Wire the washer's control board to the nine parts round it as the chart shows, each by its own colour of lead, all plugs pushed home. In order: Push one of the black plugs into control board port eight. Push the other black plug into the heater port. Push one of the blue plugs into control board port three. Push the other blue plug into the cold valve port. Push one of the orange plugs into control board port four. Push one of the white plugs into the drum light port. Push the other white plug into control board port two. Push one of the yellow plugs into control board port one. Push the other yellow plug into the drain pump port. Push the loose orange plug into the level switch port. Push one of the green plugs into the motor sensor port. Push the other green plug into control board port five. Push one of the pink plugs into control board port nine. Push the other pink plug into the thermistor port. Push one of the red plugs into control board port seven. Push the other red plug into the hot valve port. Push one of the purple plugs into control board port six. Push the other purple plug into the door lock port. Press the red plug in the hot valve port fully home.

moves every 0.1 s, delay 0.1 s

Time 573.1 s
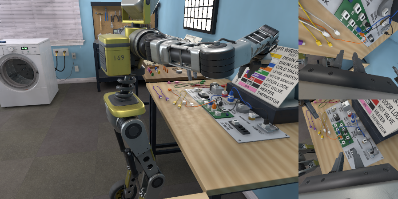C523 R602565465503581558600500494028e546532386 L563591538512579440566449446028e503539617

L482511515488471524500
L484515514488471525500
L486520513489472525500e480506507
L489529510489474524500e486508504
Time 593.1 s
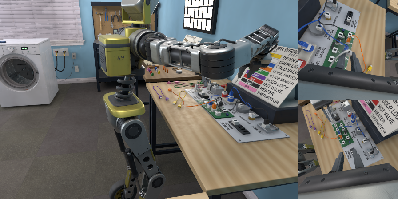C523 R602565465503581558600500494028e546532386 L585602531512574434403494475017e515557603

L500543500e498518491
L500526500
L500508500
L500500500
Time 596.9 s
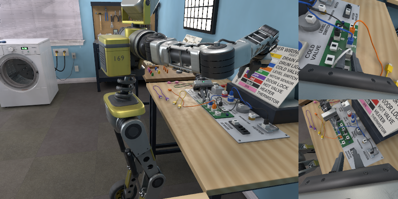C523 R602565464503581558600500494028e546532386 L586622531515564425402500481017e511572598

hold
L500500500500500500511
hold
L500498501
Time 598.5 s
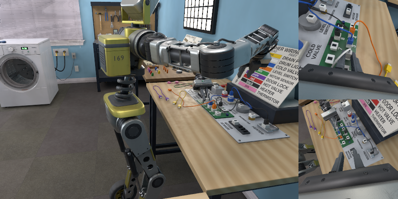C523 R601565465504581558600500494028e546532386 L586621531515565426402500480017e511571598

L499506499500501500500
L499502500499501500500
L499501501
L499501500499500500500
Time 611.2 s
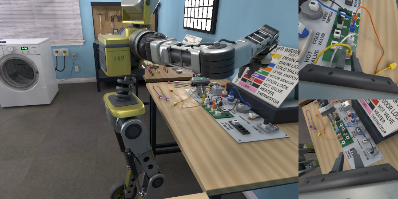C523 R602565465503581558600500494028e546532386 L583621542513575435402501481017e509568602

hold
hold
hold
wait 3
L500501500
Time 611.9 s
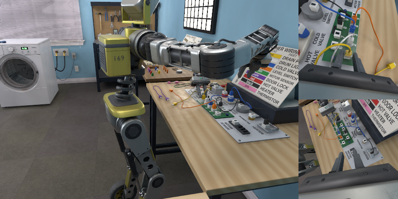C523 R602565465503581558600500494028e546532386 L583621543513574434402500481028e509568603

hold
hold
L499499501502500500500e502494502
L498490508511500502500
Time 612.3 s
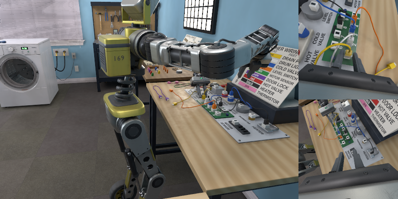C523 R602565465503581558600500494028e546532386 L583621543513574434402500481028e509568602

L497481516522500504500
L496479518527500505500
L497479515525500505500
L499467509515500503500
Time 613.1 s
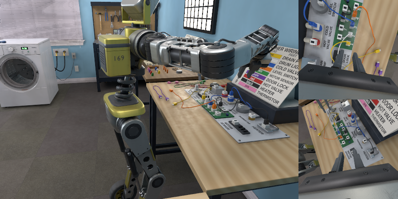C523 R602565465503581558600500494028e546532386 L582593550506595470402500481028e517544605

L500490499
hold
hold
B500500499
B500500492
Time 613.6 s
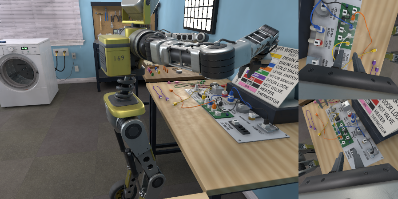C523 R602565465503581558600500494028e546532386 L582588550506595470402500481028e517541605

B500500478
B500500462
R500500498 B500500448
L500500499 B500500439
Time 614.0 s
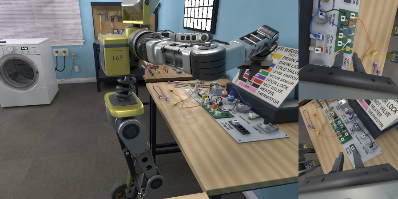C523 R599565454508581557599500486028e539532382 L586588541503595469401500489028e524541603

L500500499 B500500433
B500500432
B500500434
R499500500 B500500441
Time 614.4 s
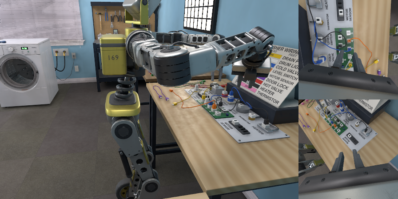C523 R587565430520581555594500466028e515532371 L592588517497595469400500510028e544541591

B500500451
B500500465
R501500501 B500500481
L500500501
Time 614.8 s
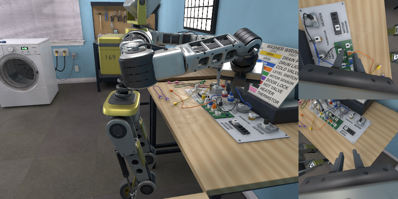C523 R577565415527581552589500454028e495532367 L594588501493595470403500523028e558541579

R501500502 L500500502
hold
hold
hold
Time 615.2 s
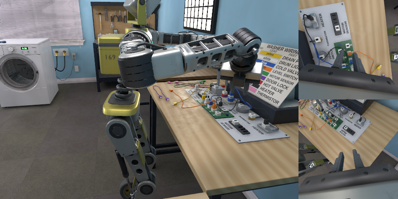C523 R577565415527581551589500454028e494532367 L594588502493595470403500523028e558541579

L497500503500489507500
L493500506500476513500
L486500510501469518500
L480500514502466520500
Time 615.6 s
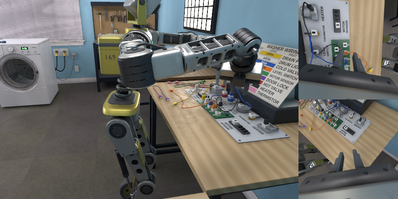C523 R577565415527581551589500454028e494532367 L592588503488594468401487500028e558542580

L476500518503465522500e489501523
L472501521504466523500e486501526
L469501523505467523500e483502528
L468501523506467523500e480501530
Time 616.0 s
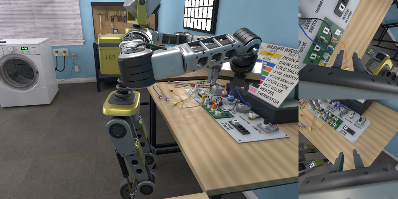C523 R577565415527581552589500454028e494532367 L581588512476589462424458451028e553543590

L467502524507468523500e479501528
L466503525508469524500e477501527
L466504525510469525500e476499526
L466506525511470525500e475500524
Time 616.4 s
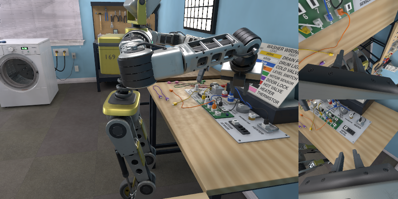C523 R577565415527581552589500454028e494532367 L566589522465583457474447419028e543543602

L468507524511471525500e474498523
L469510523512471526500
L471514522514472526500
L473520520515473527500
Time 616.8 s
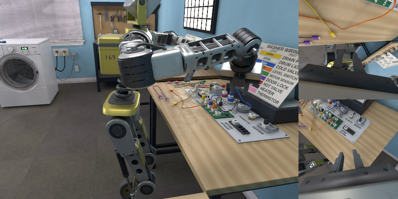C523 R577565415527581552589500454028e494532367 L552593533455575452531464412028e532543613

L479530515514475526500
L486540511513479522500
L492545506508487513500
L497543502503496505500
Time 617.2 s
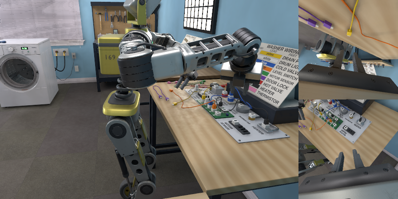C523 R577565415527581551589500454028e494532367 L543608539446567449567498426028e526546616

L499526501
L500508500
hold
hold
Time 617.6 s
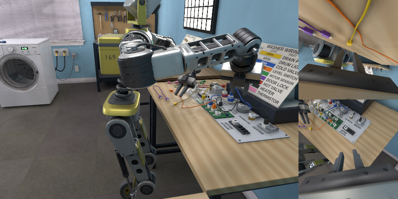C523 R577565415527581551589500454028e494532367 L543617539445567449568500427028e527551614

hold
hold
hold
L501499500
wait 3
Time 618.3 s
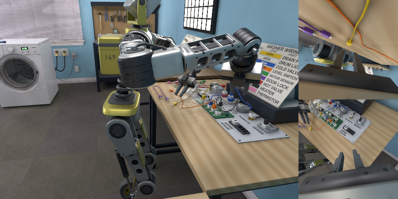C523 R577565415527581551589500454028e494532367 L543617539446567449568500427028e527551614

L494512495500501500500
L489524490500502500500
L489525490e507510492
L492520493
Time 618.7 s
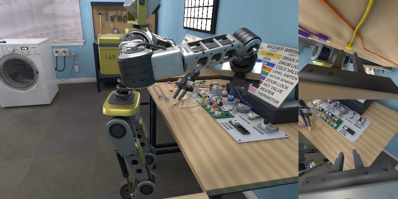C523 R577565415527581551589500454028e494532367 L540623536444567450567500426028e528553612

L496513496
L498507499
hold
hold
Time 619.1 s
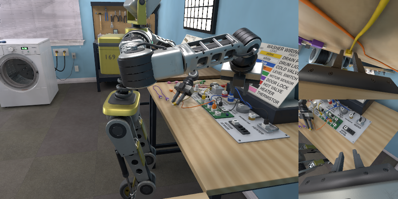C523 R577565415527581551589500454028e494532367 L539628535445567450567500426028e530556611

L500500500500500500472
hold
hold
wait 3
L500481499
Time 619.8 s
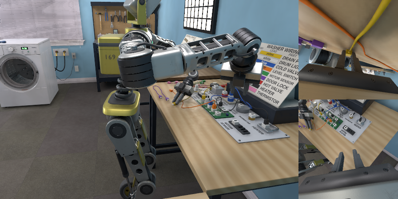C523 R577565415527581551589500454028e494532367 L539628535445567450567500426017e530556611

L500462500500501499500
L501450501498502497500
L503445502495504494500
L507443504492508489500
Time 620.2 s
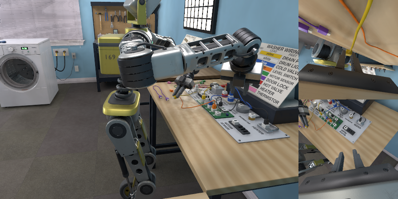C523 R577565415527581551589500454028e494532367 L539614535446568450566498425017e527550614

L511445507490511486500
L518450511488514482500e488481509
L525457515486516478500e490482507
L532466520485517476500
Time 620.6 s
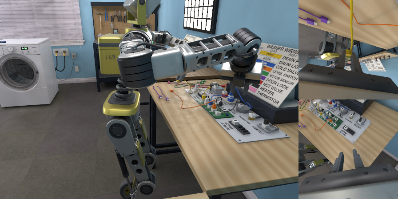C523 R577565415527581552589500454028e494532367 L544591538453572448550474418017e521541619

L536474523486518475500
L540482525488518475500
L543487526489519474500
L544491527490519474500
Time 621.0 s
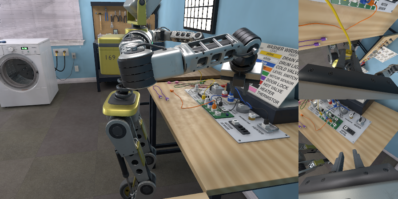C523 R577565415527581551589500454028e494532367 L559578548467576444512444418017e518537620

L544495528491518474500
L545499528492518474500
L546501528493519473500
L545504528494519473500
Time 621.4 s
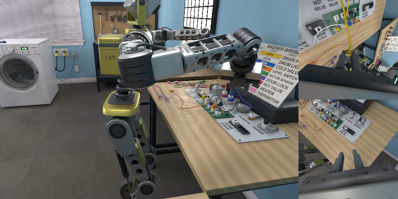C523 R577565415527581551589500454028e494532367 L578575560481578440466437430017e522538619

L544507527495518473500e516502491
L543511527496519472500
L542515526497519470500
L538523523498519470500
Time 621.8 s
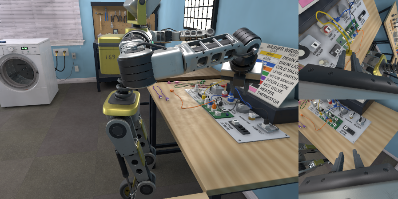C523 R577565415527581551589500454028e494532367 L598578573495578437425455451017e529540615

L533532520499518471500
L524543514500515475500
L515551509501512481500
L507551505501506489500
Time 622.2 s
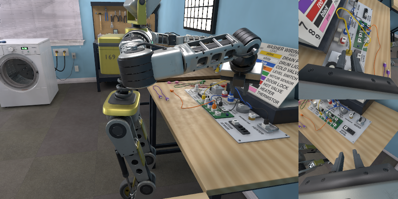C523 R577565415527581551589500454028e494532367 L612591581509575435404490475017e535547610

L503544502
L501526500
Le502499499
L499501500
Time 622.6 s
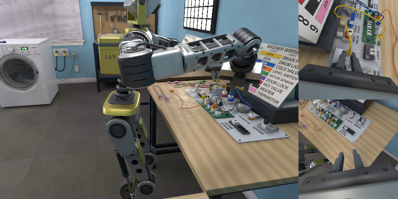C523 R577565415527581551589500454028e494532367 L614608582513574434402500481017e537554606

hold
hold
L500502499
L500504499500501500500
